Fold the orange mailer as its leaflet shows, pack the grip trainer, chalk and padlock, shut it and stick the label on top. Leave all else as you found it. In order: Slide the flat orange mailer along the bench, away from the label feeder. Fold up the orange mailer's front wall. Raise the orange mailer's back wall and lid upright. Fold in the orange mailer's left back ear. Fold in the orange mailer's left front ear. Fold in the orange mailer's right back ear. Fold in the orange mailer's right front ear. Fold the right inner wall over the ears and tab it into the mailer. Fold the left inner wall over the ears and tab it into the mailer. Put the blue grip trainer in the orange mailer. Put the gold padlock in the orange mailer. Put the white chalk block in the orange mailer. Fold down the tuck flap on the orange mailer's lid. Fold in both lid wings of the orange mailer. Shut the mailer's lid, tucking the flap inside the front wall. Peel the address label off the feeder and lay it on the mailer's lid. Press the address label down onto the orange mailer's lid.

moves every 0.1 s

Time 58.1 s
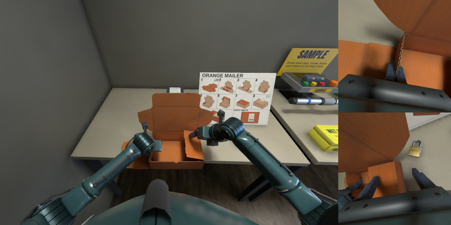C543 R536634347477585547597523504092e594605264 L479652346502588548600500496002e427609264 E496543

R504516501502504486500
R503506502501502494500
hold
hold
R502508501500501497485
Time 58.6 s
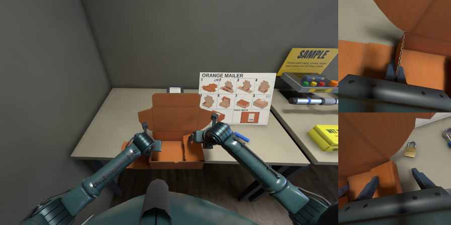C543 R537638347490586549599511501092e591606265 L479652346502588548600500495002e427609265 E496543

R502513501501502493460
R501516501501502493460
R500515502500501494460
R500515501500501496460
R500514500500501498460
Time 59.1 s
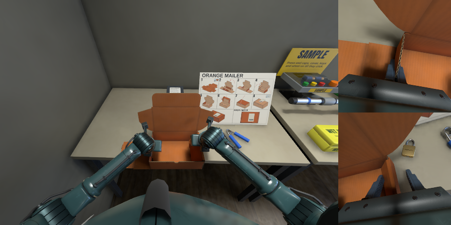C543 R537644348499586551600502499056e588608265 L479652346502588548600500495002e427609264 E496543

R501510500500500499464
hold
hold
hold
hold
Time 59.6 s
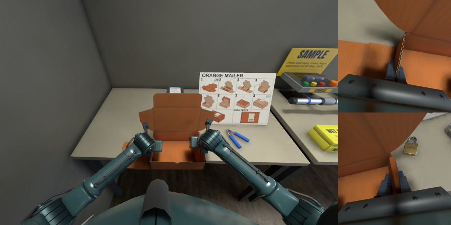C543 R536646347498586551600503499023e587608265 L480652346503588548600500495002e427609265 E496543

hold
R505502501499501498497
hold
hold
R506501501500501497490
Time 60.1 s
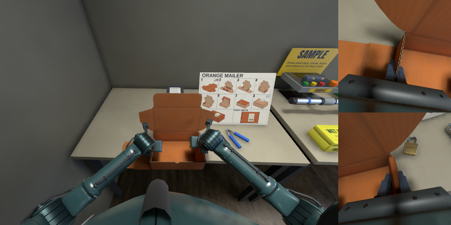C543 R536646347498586551600503499022e587608265 L480652346503588548600500495002e427609265 E496543

R508500501500501497490
R509500501499501497490
R508501501499501498492
R507501501499501498494
R505501501500501498495
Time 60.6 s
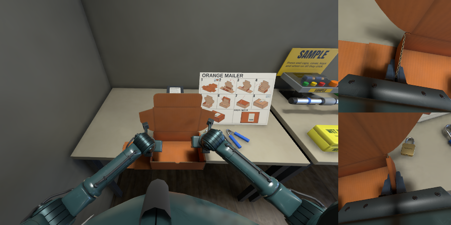C543 R538646347499586551600502499009e589608264 L480652346503588548600499494002e427609264 E496543

R505501502500501499495
hold
hold
R502506501500501499509
R499512501
R499516501499501500509
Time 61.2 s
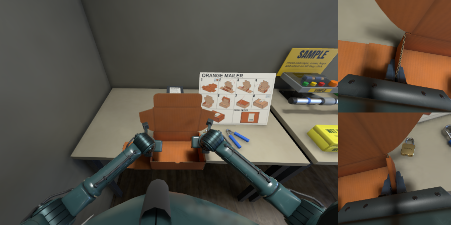C543 R537647348500586551600501499010e588608265 L480652346503588548600499494002e427609265 E496543

R499518500
R500516499
R500516498
R501519498
R501522498
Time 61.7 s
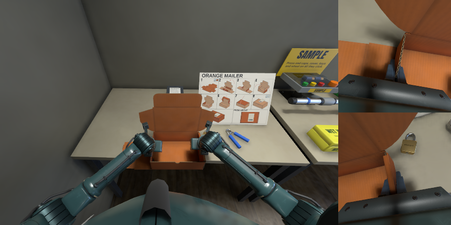C543 R537650348499587549600501499010e587609265 L480652347503588548600499494002e427609265 E496543

R501522498
hold
hold
L500502502500500500500
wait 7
R501516499 L500502502500500500519
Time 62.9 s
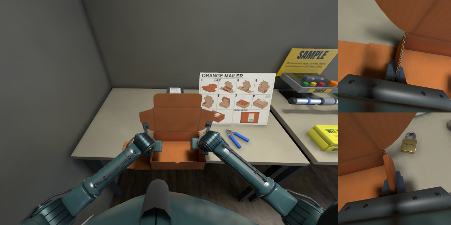C543 R537651348499588548600501499010e587609265 L480652347503588548600499494002e427609265 E496543

R501511499 L500500501499500500528
R501506499 L499490496498498501500
R501502499 L497477490497497501500
R501501500 L497462486497497501500
R501502500 L494456484497498499494
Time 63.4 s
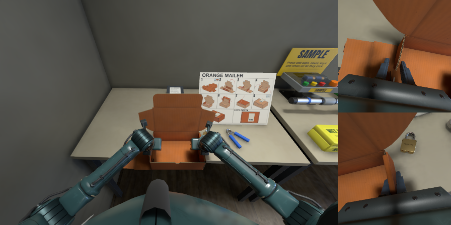C543 R537650347500587549600501499010e587609264 L479643342501590544600500497030e426609265 E496543

L487460483496501493500
L480470481493503485500
L474483481491505478494
L471492481490507473500
L467500481491507472494
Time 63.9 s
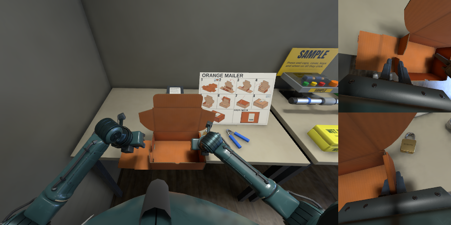C543 R537650347499587549600501499010e587609263 L468629332530590533595470493018e413608256 E496543

L462504483492506473500
L459512487497504478496
L458519492502502484500
L458525494504500488497
L459525496505500489500
